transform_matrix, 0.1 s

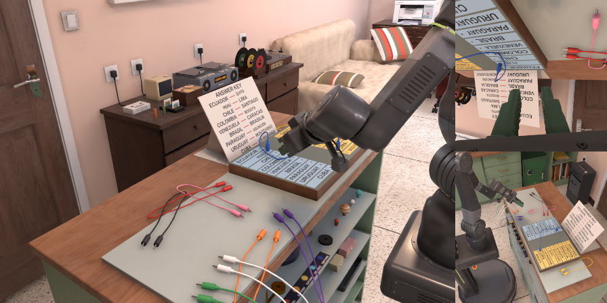R 421 78 189, 66 -41 -63, 34 91 -23, 22. Base. Camera 38 799 562, 56 -71 -43, -80 -60 -4
matrix: -0.669 0.339 0.662 0.421 0.061 0.912 -0.405 0.078 -0.741 -0.231 -0.630 0.189; gripper: 0.022
base: 0.000 0.000 0.000

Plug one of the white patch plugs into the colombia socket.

matrix: -0.619 0.137 0.773 0.419 -0.030 0.980 -0.197 0.143 -0.785 -0.145 -0.603 0.184
